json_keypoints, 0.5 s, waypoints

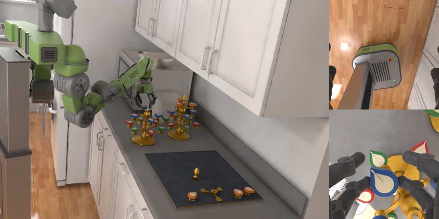R 603 9 187, 21 15 -97, 60 -80 0, 45, tips 18 -31 146, 18 31 147, -18 24 146, -18 -24 146. L 164 533 35, 0 0 -100, 98 -21 0, 126, tips 18 74 147, 18 -74 147, -18 -74 147, -18 74 147. Base. Camera -496 -1610 893, 57 74 -35, 81 -57 13
{"right": {"points": [578.0, -8.6, 303.3, 583.1, 35.4, 187.1, 622.5, -16.6, 187.5], "thumb": [18.4, -30.7, 146.4], "index": [18.4, 30.6, 146.6], "middle": [-18.4, 24.2, 146.3], "ring": [-18.4, -23.9, 146.4]}, "left": {"points": [163.6, 533.4, 154.6, 235.1, 518.2, 34.6, 92.1, 548.4, 34.7], "thumb": [18.4, 74.0, 146.6], "index": [18.4, -74.1, 146.5], "middle": [-18.4, -74.1, 146.5], "ring": [-18.4, 74.1, 146.5]}, "base": [0.0, 0.0, 0.000]}

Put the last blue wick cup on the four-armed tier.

{"right": {"points": [577.5, -9.3, 294.1, 583.1, 35.4, 178.1, 623.1, -16.5, 178.5], "thumb": [18.4, -30.9, 146.4], "index": [18.4, 30.7, 146.6], "middle": [-18.4, 7.2, 141.3], "ring": [-18.4, -6.5, 141.1]}, "left": {"points": [163.6, 533.1, 154.8, 235.2, 518.0, 34.9, 92.3, 548.1, 34.8]}, "base": [0.1, 0.0, 0.000]}
